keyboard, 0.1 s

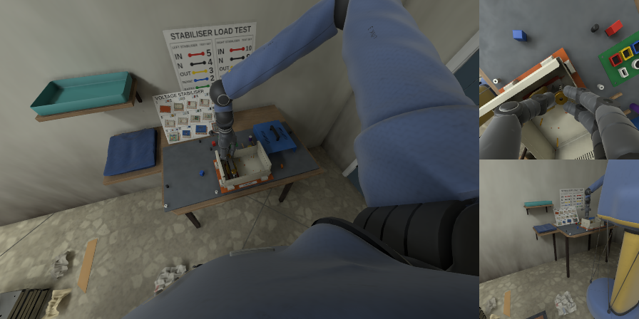R -63 672 539, 0 100 0, 32 0 95, 14, tips 0 -19 176, 15 17 178, -15 18 178. Base. Head -17 53. Camera 1571, 0 80 60, 100 0 0

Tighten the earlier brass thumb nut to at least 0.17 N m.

> e8 x14 thumb 0 5 -3 index 0 -3 -1 middle 0 -4 -2
